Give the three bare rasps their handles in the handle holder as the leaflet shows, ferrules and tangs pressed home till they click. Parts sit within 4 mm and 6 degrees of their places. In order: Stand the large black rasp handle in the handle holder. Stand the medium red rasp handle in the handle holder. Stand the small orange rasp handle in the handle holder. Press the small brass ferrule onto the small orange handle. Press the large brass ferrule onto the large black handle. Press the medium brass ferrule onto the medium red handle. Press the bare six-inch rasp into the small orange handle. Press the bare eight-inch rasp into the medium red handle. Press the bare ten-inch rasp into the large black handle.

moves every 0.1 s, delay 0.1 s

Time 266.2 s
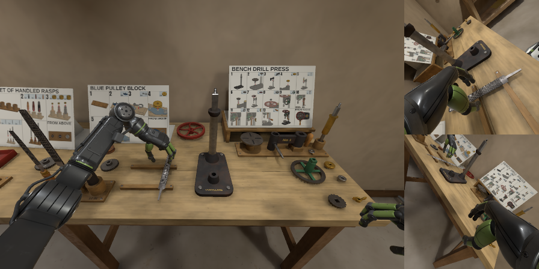C535 R605599295487597522449474582048t515516624i524578625m506579625r490541565l479539560e611613219 L459609364500600500400500495047t515484624i524422625m506422626r490460566l478461560e416583299

hold
hold
hold
L498498499
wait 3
L502507499500501500500t500498500i500501500m500501500
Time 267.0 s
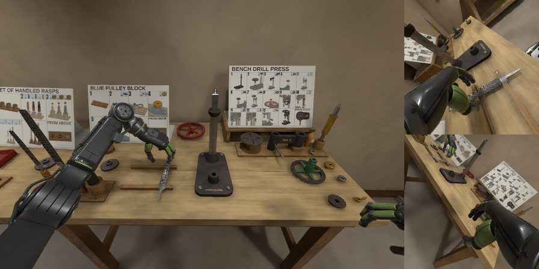C535 R605599295487597522449474582048t515516624i524578625m506579625r490541565l479539560e611613219 L459609364500600500400500495047t515484624i524422625m506422626r490460566l478461560e416583299

L505515499500502500500t500494500i500503500m500503499r500500499l500500499
L506520499500502500500t500497500m500503500r500500501l501500500
L506521499500502500500t500495500i500503500m500503500r500500499l501500499
L504520499t500501500i500501500m501500500r500500501l501500500
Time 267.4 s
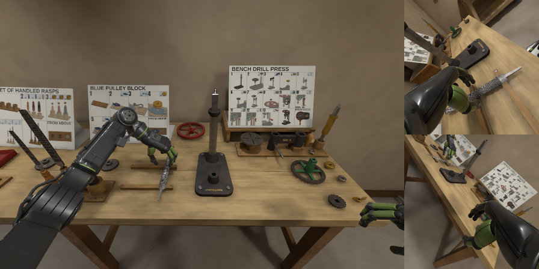C535 R605599295487597522449474582048t515516624i524578625m506579625r490541565l479539560e611613219 L461616364500600499400500498041t515481624i524425625m506424625r490460566l479461559e418586298

L501516499m500501500
L499509499l500500501
hold
hold
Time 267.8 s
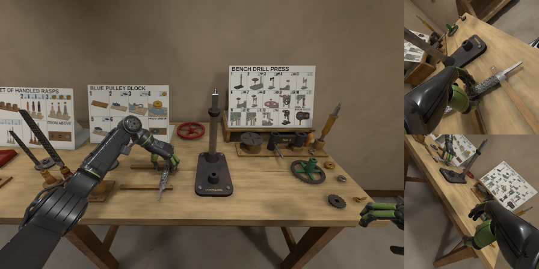C535 R605599295487597522449474582048t515516624i524578625m506579625r490541565l479539560e611613219 L462622364500600499400500499040t515481624i524426625m506426625r490460566l479461560e419588298

hold
L500501499m500499500
L499504499
L499505500
L499504500
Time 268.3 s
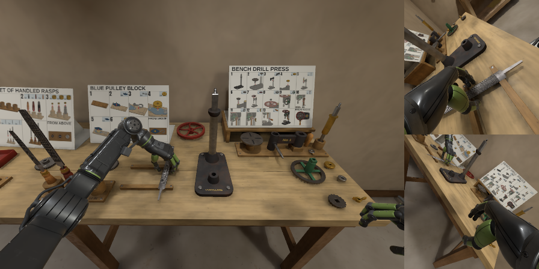C535 R605599295487597522449474582048t515516624i524578625m506579625r490541565l479539560e611613219 L462623364500600499400500498041t515481624i524426625m506425625r490460567l479461560e419589297

L500503499
L499502499
L499502499
L499503499
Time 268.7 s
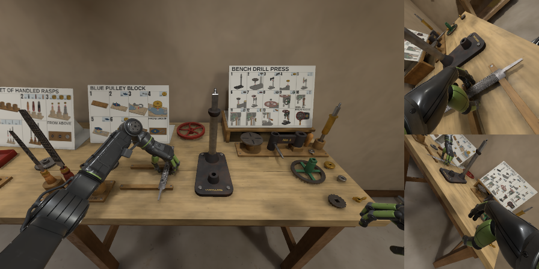C535 R605599295487597522449474582048t515516624i524578625m506579625r490541565l479539560e611613219 L462625364500600500400500499041t515481624i524426625m506425625r490460567l479461560e419589297

L499503499
L499499499
hold
hold
hold
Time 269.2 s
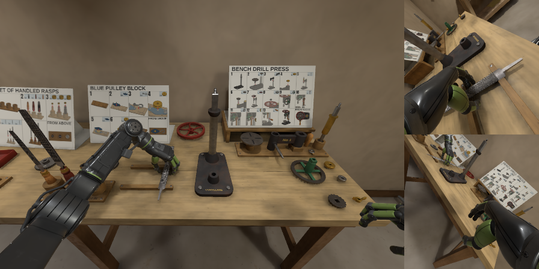C535 R605599295487597522449474582048t515516624i524578625m506579625r490541565l479539560e611613219 L462625364500600500400500499041t515482624i524426625m506425625r490460567l479461560e419589297

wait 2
L500497500
L500495500
L500494499
L500494499
hold
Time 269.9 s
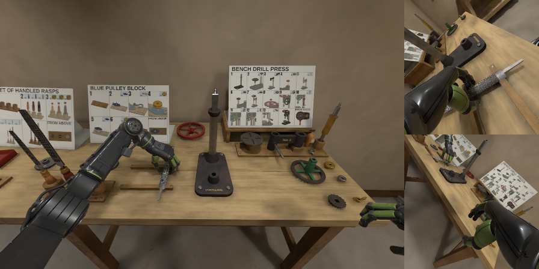C535 R605599295487597522449474582048t515516624i524578625m506579625r490541565l479539560e611613219 L463623364500600499400500499041t515482624i524426625m506425625r490460567l479461560e419589297

hold
Lt500495500i500505500m500505500
hold
Li500505500m500505500
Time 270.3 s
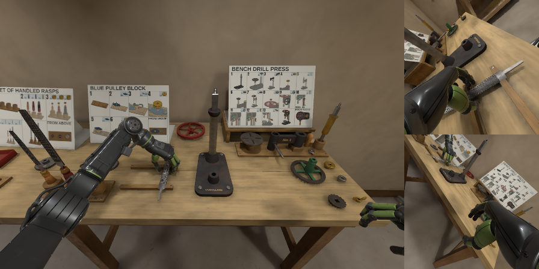C535 R605599295487597522449474582048t515516624i524578625m506579625r490541565l479539560e611613219 L463623364500600499400500499036t515479624i524428625m506427625r490460567l479461560e419589298

Lt500496500i500505500m500505500
Li500505500m500505500
Lt500496500i500505500m500505500
Lt500496500i500505500m500505500
